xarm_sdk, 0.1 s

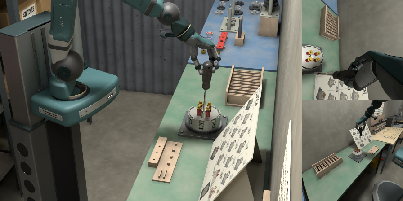R 486 234 292, 34 -23 -91, 52 86 -2, 24, tips 16 28 124, 24 65 125, 6 67 126. Base. Camera 1182 -1097 1041, -50 71 -50, 83 56 -2
arm.set_servo_cartesian([486.5, 233.6, 292.4, -178.7, 24.2, 149.4])
arm.set_gripper_position(211)
arm.move_thumb(16.2, 27.5, 124.0)
arm.move_index(23.6, 65.3, 124.6)
arm.move_middle(6.5, 67.3, 125.7)
base.move(0.0, 0.0, 0.0)

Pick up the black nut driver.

arm.set_servo_cartesian([470.0, 284.7, 301.2, -179.1, 23.8, 154.7])
arm.set_gripper_position(82)
arm.move_thumb(18.6, 57.5, 112.8)
arm.move_index(22.2, 52.3, 120.7)
arm.move_middle(5.7, 50.3, 119.0)
